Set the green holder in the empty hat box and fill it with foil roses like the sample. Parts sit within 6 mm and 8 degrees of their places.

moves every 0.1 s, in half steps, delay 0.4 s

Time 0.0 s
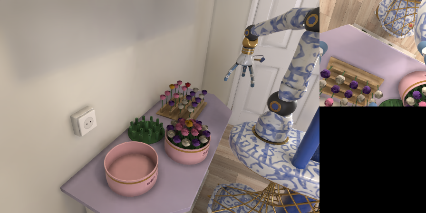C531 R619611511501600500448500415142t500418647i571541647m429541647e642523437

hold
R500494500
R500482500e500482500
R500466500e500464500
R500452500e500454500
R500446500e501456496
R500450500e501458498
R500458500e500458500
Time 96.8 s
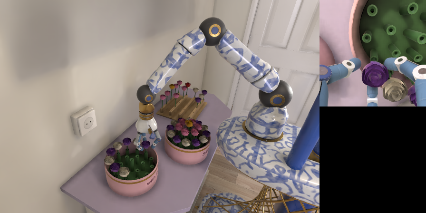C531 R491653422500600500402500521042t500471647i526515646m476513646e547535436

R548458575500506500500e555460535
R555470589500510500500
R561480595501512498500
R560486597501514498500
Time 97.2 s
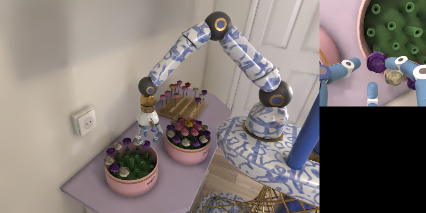C531 R493645425500600500402500521043t500470647i526515646m474514646e552531438

R560490597501514498500
R560492599500512500500
R557494600500512500500
R557496600501512498500
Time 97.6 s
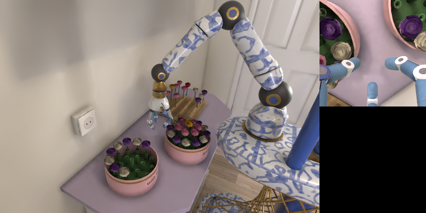C531 R505639443500600500404500528044t500470647i526515646m474514646e564522445

R557498600501514498500
R557500600501514498500
R557502600502512501500
R555502601502512501500e533508541
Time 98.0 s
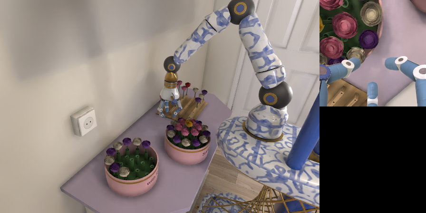C531 R518637464499600499407500537044t500470647i526515646m474514646e574519451

R555502601501512498500
R552504602501514498500
R550506602502514501500
R552506602502512501500
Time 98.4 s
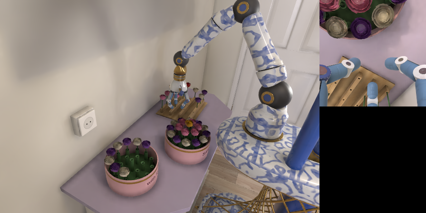C531 R530637485499600500411499545044t500470647i526515646m474514646e582518458

R552506602500512500500
R549508603501512498500
R547510603503512499500
R547510603502514501500
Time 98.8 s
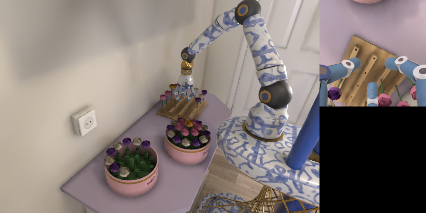C531 R540638504500600500415500553044t500470647i526515646m474514646e588521467

R547510605502514501500
R544512606502512501500
R545516604503512499500
R543518603503512499500e517568550
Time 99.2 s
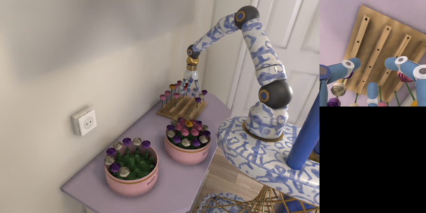C531 R552640528500600499421500561044t500470647i526515646m474514646e592528477

R541520602502510501500e514578551
R538522599502508501500e508584546
R529526578502506501500
R520528553
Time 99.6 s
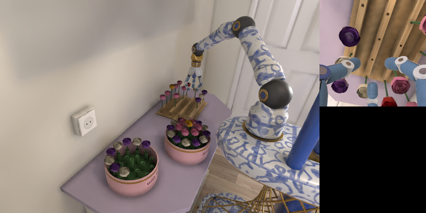C531 R561643547500600499426500567044t500470647i526515646m474514646e595539487

R509518527
R503506510
hold
hold
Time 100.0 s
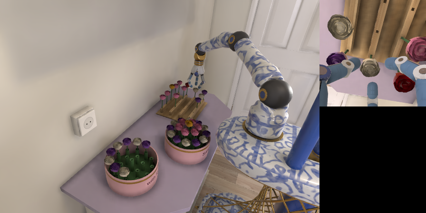C531 R569647567500600499431500572044t500470647i526515646m474514646e597556497

R500514500
R503528499
R503534497
R501532498t500504499i498499500m502499500
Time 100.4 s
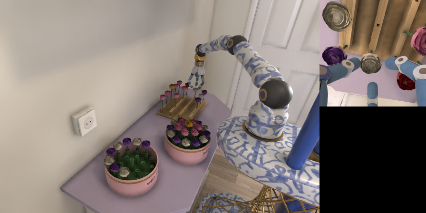C531 R571650571499600500431500572044t500470647i526515646m474514646e597561499

R500522500t500506499i496498500m504498500
R500512500t500505500
Rt500504500i496498500m504498500
Rt500504500i496498500m503498500
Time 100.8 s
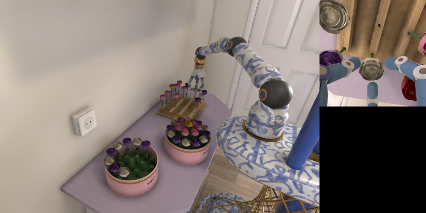C531 R571655570499600500431500572044t500470647i526515646m474514646e597563499

Ri496498500m504498500
Rt500501499i498499499m502499499
R500496500t500504498i495497497m505497497
R500484500
R498466499t500505499i494497498m506497498
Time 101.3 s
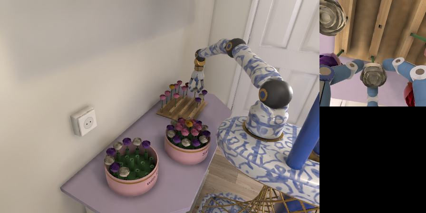C531 R571658570499600500431500572033t500477647i522513647m478512646e597565500

R498446495i495497499m505498499
R493430486t500504499
R478430463
R462438438
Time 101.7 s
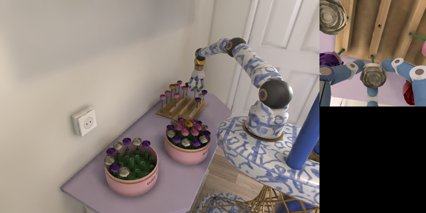C531 R571655570499600500431500572031t500477646i521512646m479512645e597564499

R453450419
R447460410498498499500
R446468408
R447472406498498499500
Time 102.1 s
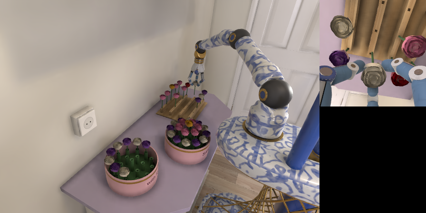C531 R568642565499600500431499572031t500478646i521512646m479512646e597554496

R448476404
R448480402e489454452
R448482402498498499500
R448484402
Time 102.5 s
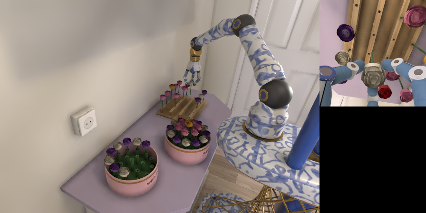C531 R557634547500600501430499571030t500478646i520512646m479512646e594537485

R448486402i495498498m505496498
R451488401497498501500
R451490401
R453490402500498500500t500502499i497499499m504498499
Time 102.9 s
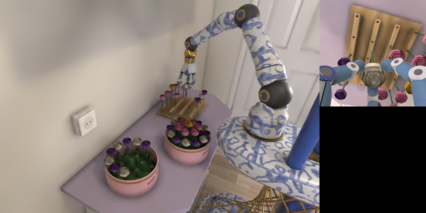C531 R546630526500600501429500571030t500478646i520512646m479512646e591526475

R453490402500498500500
R454492398
R454494398498498499500
R454496398
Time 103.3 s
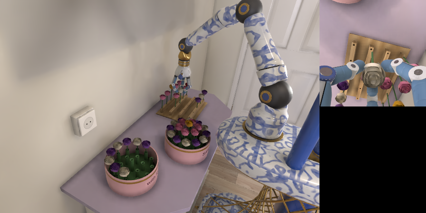C531 R535628505500600501429499570030t500478646i520512646m479511646e587520464

R456496399498498499500e484494470
R459498398
R459498398497498501500
R459500398
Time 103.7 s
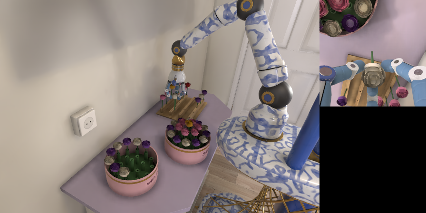C531 R525626484500600501428499569030t500478646i520512646m479511646e583515455

R460502396
R460502396500498500500
R461504397
R463508397
